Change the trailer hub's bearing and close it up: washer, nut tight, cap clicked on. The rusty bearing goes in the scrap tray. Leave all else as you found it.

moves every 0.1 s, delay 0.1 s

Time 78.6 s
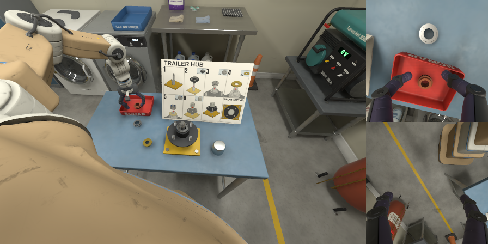C554 R627574225499600500419499558126t500426646i500574647e609491174 L433640374500600501404500472056t500536646i500464646e408540337 E536554

L505509464
L504513473
L502513484
L501511492
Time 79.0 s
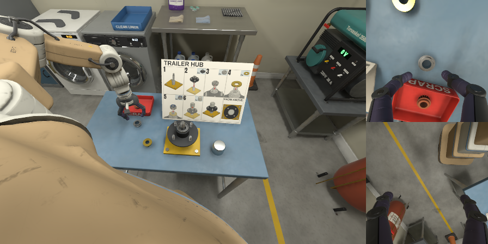C554 R627574225499600500419499558126t500426646i500574647e609491174 L436643359500600501404500472056t500536646i500464646e401541333 E536554

hold
L499502498
L499501499
hold
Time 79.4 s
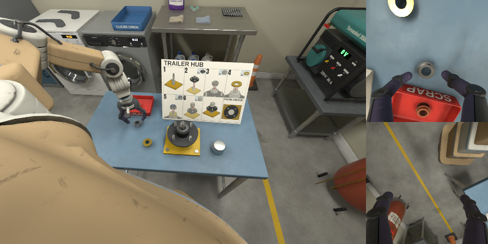C554 R627574225500600500419500558126t500426646i500574647e609491174 L436646357500600500404500472056t500536646i500464646e402542333 E536554

L500502500500499500500
L500510501
L500519503
L500519502
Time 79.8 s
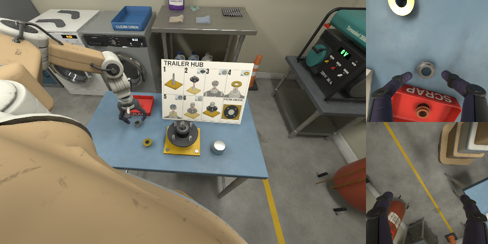C554 R627574225499600500419499558126t500426646i500574647e609491174 L436647357500600500404500471056t500536646i500464646e402543334 E536554

L500513500
L500507498
hold
L499501499
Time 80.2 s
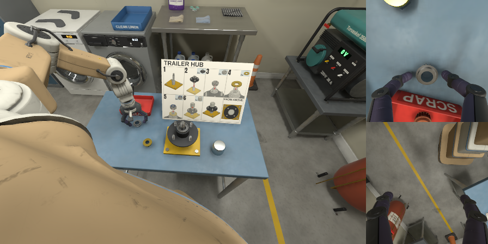C554 R627574225500600500419500558126t500426646i500574647e609491174 L437653358500600500404500471056t500536646i500464646e405546335 E536554

hold
Lt500494500i500506500
L500501499500501500500t500488500i500512500
Lt500488500i500512500
Lt500498500i500503500
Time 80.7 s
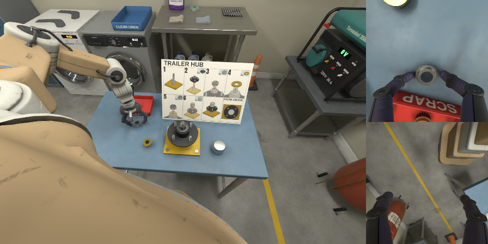C554 R627574225500600500419499558126t500426646i500574647e609491174 L436653358500600500404500472045t500530646i500469646e405546335 E536554

Lt500495498i500509497
Lt500489496i500519494
Lt500485495i500523492
hold
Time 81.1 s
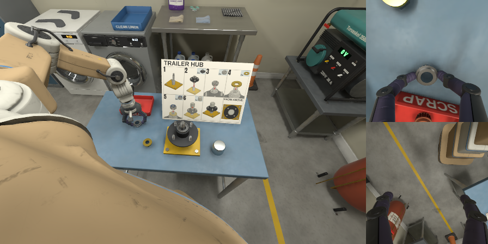C554 R627574225500600500419500558126t500426646i500574647e609491174 L437653358500600500404500472037t500527645i500473646e405546335 E536554

Lt500483495i500523492
L499498500
L499496500
L500490499t500484495
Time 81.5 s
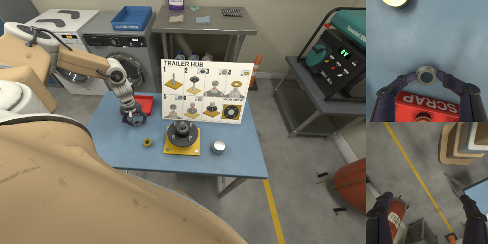C554 R627574225500600500419500558126t500426646i500574647e609491174 L436653358500600500404500472036t500526645i500473646e405545335 E536554

L502482498
L511469495
L522458490
L534455485
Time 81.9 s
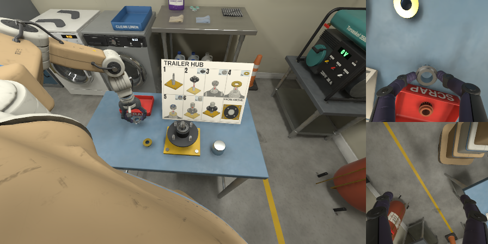C554 R627574225500600500419500558126t500426646i500574647e609491174 L440643357500600500404500472036t500526645i500473646e403542334 E536554

L542455482e517482511
L547457480e528481515
L550458479e535473517
L550462478e543466515
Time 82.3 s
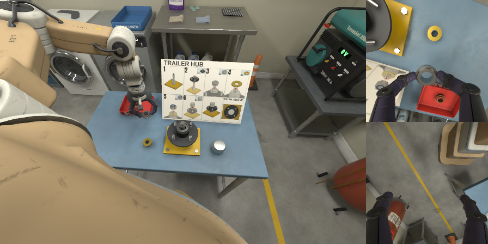C554 R627574225500600500419500558126t500426646i500574647e609490174 L458623349500600501404500472036t500526645i500473646e408535337 E536554

L552464477e550460511
L552469477e553464506
L552473477e552473503
L549483478e551477499
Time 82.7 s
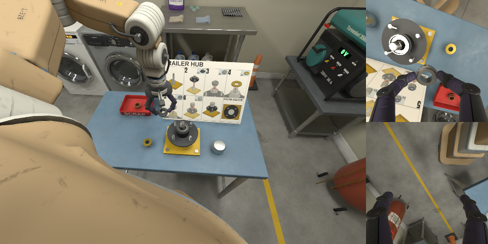C554 R627574225500600500419500558126t500426646i500574647e609490174 L479609340500600501404500472036t500526645i500473646e428520342 E536554

L542494481e544484497
L529506487
L518514491
L508514496
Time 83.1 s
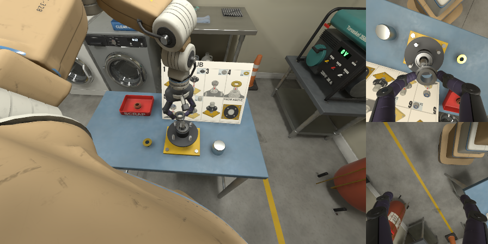C554 R626574225500600500419500558126t500426646i500574647e609490174 L495608334499600500404499472036t500526645i500473646e447515341 E536554

L502509499500499499500
L500505499
L499502499
hold
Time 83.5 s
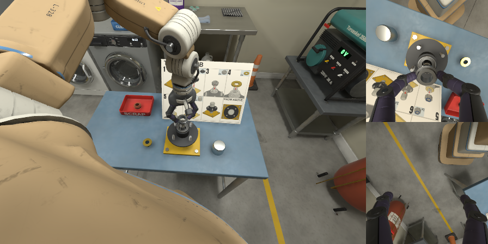C554 R626574225500600500419499558126t500426646i500574647e609490174 L497611333500600500404500471036t500526645i500473646e450517342 E536554

hold
L499504499
L499509499
L499511500
L499512500
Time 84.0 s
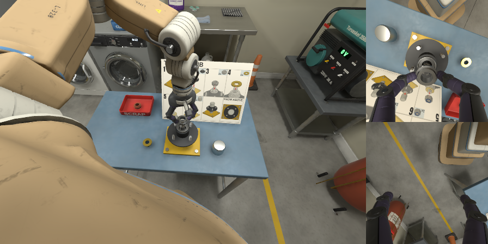C554 R626574225499600500419499558126t500426646i500574647e609490174 L497613333500600500404500471036t500526645i500473646e450518342 E536554

L499515499
L499518499
L499519499
L499518500
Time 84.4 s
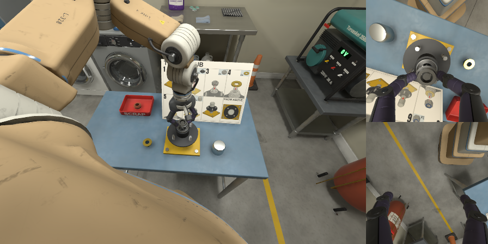C554 R626574225499600500419499558126t500426646i500574647e609490174 L497619333500600500404500471036t500526645i500473646e451523343 E536554

L499511500
hold
hold
L499503499500501500500t500492498i500512497
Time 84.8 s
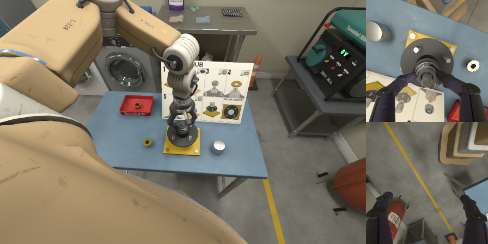C554 R626574225499600500419499558126t500426646i500574647e609491174 L497623333500600500404500471036t500526645i500474646e452526344 E536554

Lt500501500i500501500
Lt500502500i500498500
Lt500503500i500496500
Lt500507500i500492500
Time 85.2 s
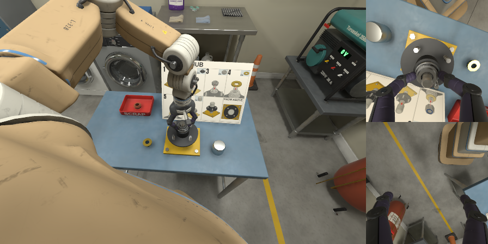C554 R627574225499600500419499558126t500426646i500574647e609491174 L497623333500600500404500472040t500528645i500472646e452526344 E536554

L498501499t500509501i500491501
L499499499t500507500i500495501
L499496499t500502500
L499489500
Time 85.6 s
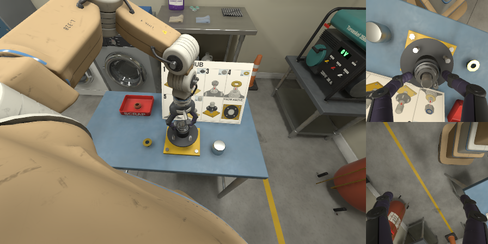C554 R626574225499600500419499558126t500426646i500574647e609490174 L497623333500600500404500472057t500537646i500464646e452526344 E536554

L499482500e498485497
L499478499t500499500
L497478499
L485476498
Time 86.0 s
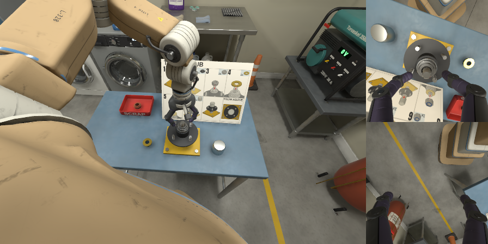C554 R626574225499600500419499558126t500426646i500574647e609490174 L496615333501600500404501472056t500536646i500464647e451520343 E536554

L471477497
L456489496
L446505495
L444519494
